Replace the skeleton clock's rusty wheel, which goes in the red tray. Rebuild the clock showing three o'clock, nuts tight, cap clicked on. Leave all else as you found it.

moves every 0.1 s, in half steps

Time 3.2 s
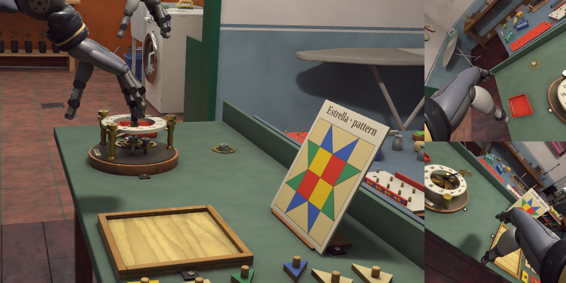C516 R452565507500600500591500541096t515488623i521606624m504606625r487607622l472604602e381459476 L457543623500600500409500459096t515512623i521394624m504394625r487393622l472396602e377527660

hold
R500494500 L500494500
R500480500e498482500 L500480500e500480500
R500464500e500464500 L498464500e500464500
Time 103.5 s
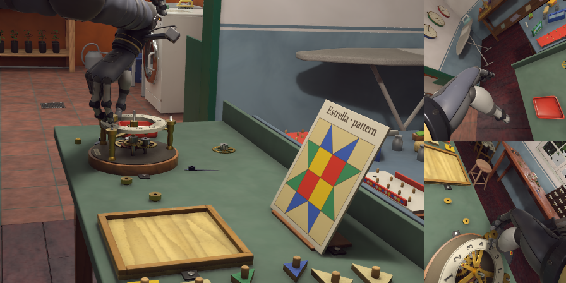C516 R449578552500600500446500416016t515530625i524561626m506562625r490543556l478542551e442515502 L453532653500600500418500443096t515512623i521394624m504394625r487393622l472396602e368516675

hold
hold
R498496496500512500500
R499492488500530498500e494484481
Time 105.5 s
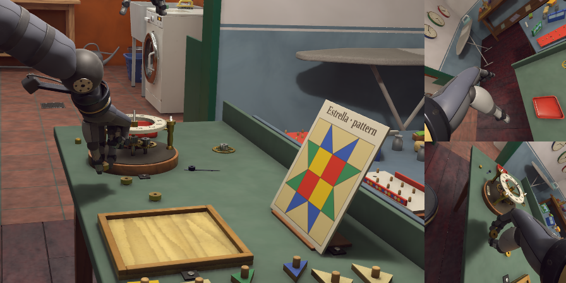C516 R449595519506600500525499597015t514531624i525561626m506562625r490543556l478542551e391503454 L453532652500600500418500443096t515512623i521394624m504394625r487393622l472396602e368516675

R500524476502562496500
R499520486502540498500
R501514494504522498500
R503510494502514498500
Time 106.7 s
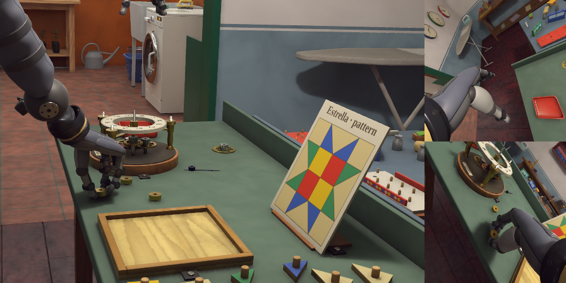C516 R449605514508600499565495576015t515531624i525561626m506562625r490543556l478542551e405491463 L453532653500600500418500443096t515512623i521394624m504394625r487393622l472396602e368516675

hold
hold
Rt502509498i498494498m500496499
R500504500t500502500i500499500m500499500
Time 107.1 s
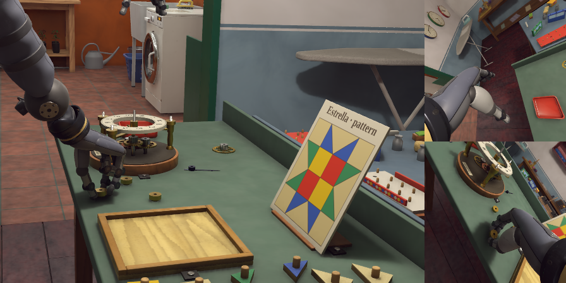C516 R449605514508600499565495576016t515531624i525561626m506562625r490543556l478542551e405491463 L453532653500600500418500443096t515512623i521394624m504394625r487393622l472396602e368516675

Rt500499500i500501500m500501500
R500500500t500497500i500502500m500503500
R498490500t500496500i500503500m500504500
R500476502500498500500t500493500i500508500m500506500r500499501l500499501
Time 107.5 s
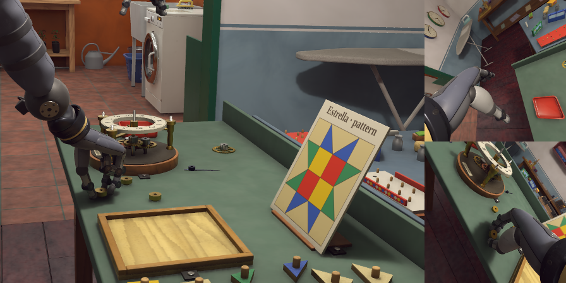C516 R449605514508600499565495576021t515528624i525564626m506565625r490543556l478542551e405490463 L453532653500600500418500443096t515512623i521394624m504394625r487393622l472396602e368516675

R503460514500492500500t500492500i500510499m500508500r500498504l501497503
R505448531500484502500t500494500i499508499r500499504l500499504
R512442551498474504500m500504500r500499507l500499503
R516440568498464504500i499501500l500500505e489516489
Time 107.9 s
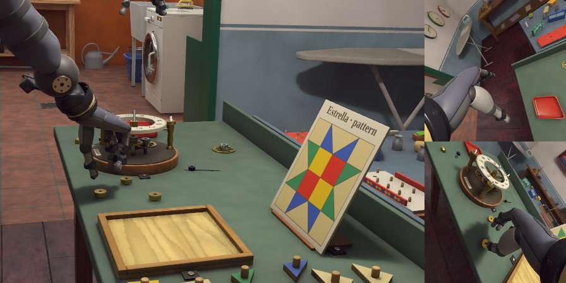C516 R451594520507600499555497583037t515521624i524573625m506572625r490541561l478540554e400487461 L453532653500600500418500443096t515512623i521394624m504394625r487393622l472396602e368516675

R517442576498460504500r500499505e507530495
R519444580497458506500r500500502l501500504
R519448582499458506500r500500502
R519452584499456506500r500500501
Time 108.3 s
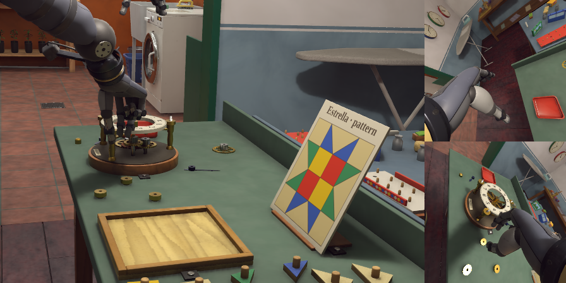C516 R455582537504600499527500596038t515520624i524573625m506573625r490540565l479539559e404496461 L453532653500600500418500443096t515512623i521394624m504394625r487393622l472396602e368516675

R519456582500456504500
R517466578500460504500
R513488559500470504500
R509508537500480502500
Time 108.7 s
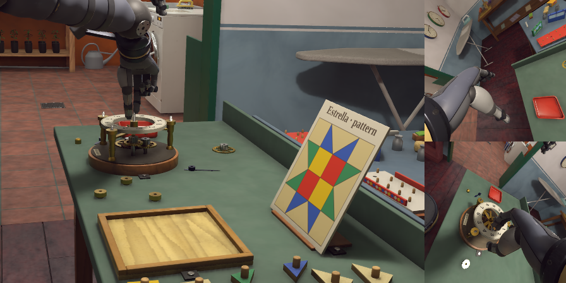C516 R458575553501600500498500600038t515520624i524573625m506573625r490540566l479539559e416511467 L453532653500600500418500443096t515512623i521394624m504394625r487393622l472396602e368516675

R503522516500490502500
R500524504
R498516500
hold
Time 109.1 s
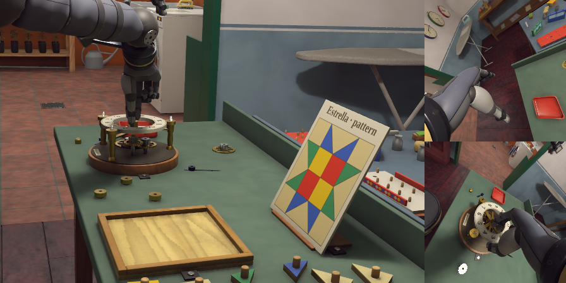C516 R459579556500600500494500600038t515520624i524573625m506573625r490540566l479539559e418515469 L453532653500600500418500443096t515512623i521394624m504394625r487393622l472396602e368516675

hold
hold
hold
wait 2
R500514500
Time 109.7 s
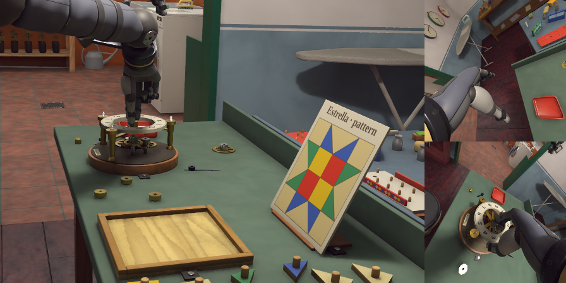C516 R459580556500600500494500600038t515520624i524573625m506573625r490540566l479539559e418515469 L453532653500600500418500443096t515512623i521394624m504394625r487393622l472396602e368516675

R500528500
R500530500
R500524500
R498514500
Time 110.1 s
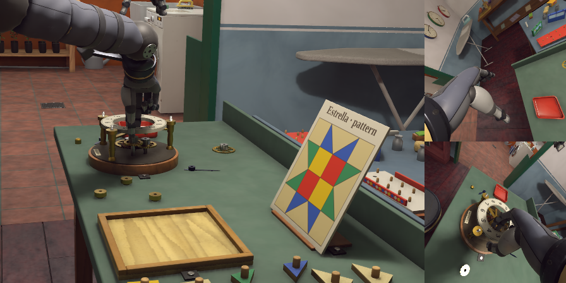C516 R459586556500600499494501600038t515520624i524573625m506573625r490540566l479539559e419517470 L453532653500600500418500443096t515512623i521394624m504394625r487393622l472396602e368516675

hold
hold
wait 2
Rt500504500i500497500m500496500
Ri500496500
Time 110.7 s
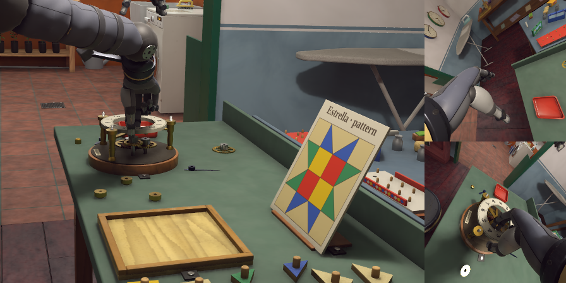C516 R459586556500600500494500600035t515522624i524572625m506571625r490540566l479539559e419517470 L453532653500600500418500443096t515512623i521394624m504394625r487393622l472396602e368516675

Rt500504500i500496500m500495500
Rt500503500i500496500m500495500
Rt500503500i500496500
Rt500503500i500496500m500495500
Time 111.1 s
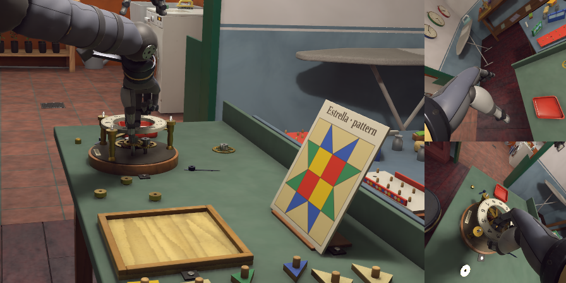C516 R459586556500600500494500600026t515526624i524567625m506566625r490540566l479539559e419517470 L453532653500600500418500443096t515512623i521394624m504394625r487393622l472396602e368516675

Rt500503500i500496500m500495500
Rt500504500i500496500m500501500
Rt500499500i500499500m500499499
R500500498t501509498i499496499m500494498r500500499l500500499
Rt502519494i499491497m500489496r500500497l500500497
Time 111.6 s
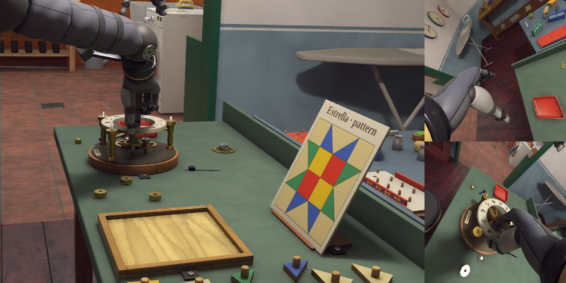C516 R459586556500600500494500600022t515528624i523565625m506565625r490540566l479539559e419517470 L453532653500600500418500443096t515512623i521394624m504394625r487393622l472396602e368516675

hold
R500498498502500500500t501519494i499490497m499489496r500500497l501501497
R498494498510500501500m499489496r500500497l501501498
R498486498516500499500t501518495l501501498
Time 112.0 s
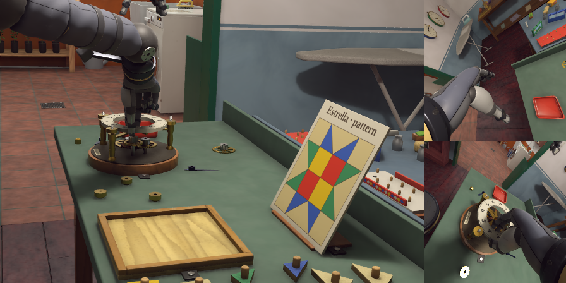C516 R459585556499600504494496600020t515529624i524564625m506564626r490540562l479540555e418516469 L453532653500600500418500443096t515512623i521394624m504394625r487393622l472396602e368516675

R500470498r500500497l500500498
R500458498504500500500
R500460500r500501497l500500498
R498470502
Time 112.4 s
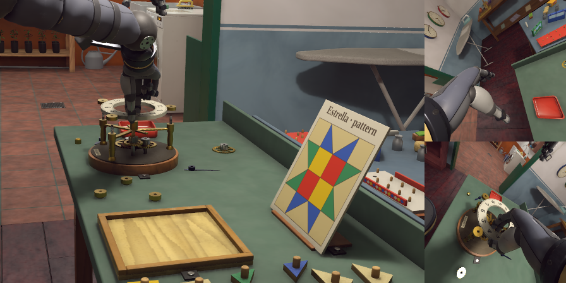C516 R459577556500600508494492600020t515529624i524564625m506564626r490541559l479540553e416513468 L453532653500600500418500443096t515512623i521394624m504394625r487393622l472396602e368516675

R500484500t502521493i499489497m500488495r500501498l500501498
Rt503524491i498488496m500487494r500501498
R500500500t503527490i498487496m499486494
Rr500501499l500501499
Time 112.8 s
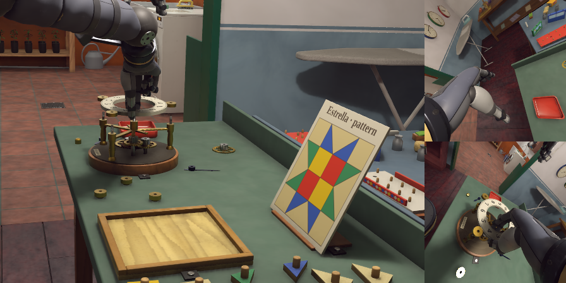C516 R459576555499600508494492600019t515530624i523564625m507564626r490542557l478541551e416512467 L453532653500600500418500443096t515512623i521394624m504394625r487393622l472396602e368516675

Rt503526490r500501499
hold
hold
R498492496500510500500
